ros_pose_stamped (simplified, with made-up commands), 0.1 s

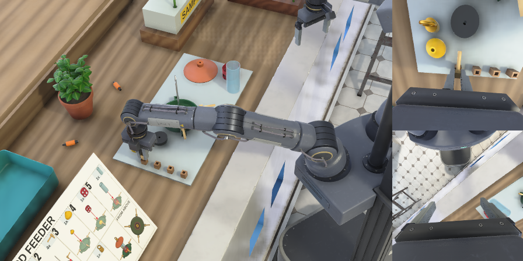R 377 7 1268, 0 0 -100, 0 100 0, 110. L 394 700 1040, 0 0 -100, -82 -58 0, 13. Base. Camera -742 1033 2536, 58 -28 -77, -50 -87 -6
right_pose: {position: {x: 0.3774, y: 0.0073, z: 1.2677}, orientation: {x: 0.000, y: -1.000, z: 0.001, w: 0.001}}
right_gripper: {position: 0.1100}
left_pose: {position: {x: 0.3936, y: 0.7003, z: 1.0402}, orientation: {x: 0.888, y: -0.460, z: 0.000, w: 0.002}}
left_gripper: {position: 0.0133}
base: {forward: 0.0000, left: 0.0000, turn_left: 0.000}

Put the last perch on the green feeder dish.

right_pose: {position: {x: 0.3771, y: 0.0070, z: 1.2677}, orientation: {x: 0.000, y: -1.000, z: 0.000, w: 0.001}}
left_pose: {position: {x: 0.3934, y: 0.6996, z: 1.0674}, orientation: {x: 0.889, y: -0.458, z: 0.001, w: 0.000}}
left_gripper: {position: 0.0083}
base: {forward: 0.0000, left: -0.0003, turn_left: 0.000}
